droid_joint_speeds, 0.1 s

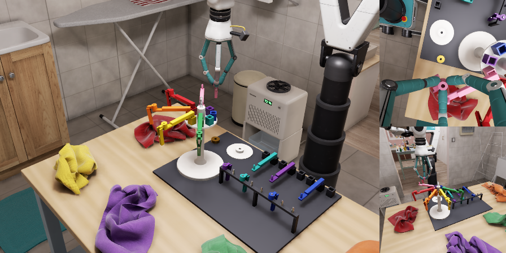R joints 110 56 -113 134 95 -80 94, 434 -209 245, -1 -3 -100, 94 -34 0, 12, tips 0 -11 199, 11 7 199, -11 7 199. Torso joints 486. Base. Camera 1308 513 803, -61 -58 -54, -69 72 0

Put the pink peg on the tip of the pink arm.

[0.07, 0.16, 0.07, -0.16, 0.11, -0.14, -0.32, 1.00, 0.000, -0.010, 0.000, 0.010, 0.000, 0.000, -0.013, 0.012, -0.005, 0.000, 0.000, 0.000, 0.00]
